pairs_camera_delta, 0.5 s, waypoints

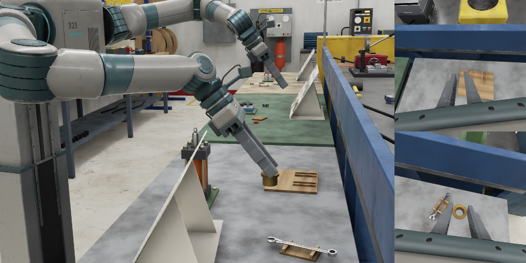R 157 77 1017, 63 77 8, -15 23 -96, 38. L 298 -166 1650, 60 78 18, -1 23 -97, 20. Base. Camera 561, -3 -97 -23

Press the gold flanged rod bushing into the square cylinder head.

R: position x=-45 y=-105 z=+171 rotation rx=+0.2 ry=+1.9 rz=+0.1 grip=-10 | L: position x=+0 y=+0 z=+1 | base forward=+0 left=+0 turn_left=+0.0
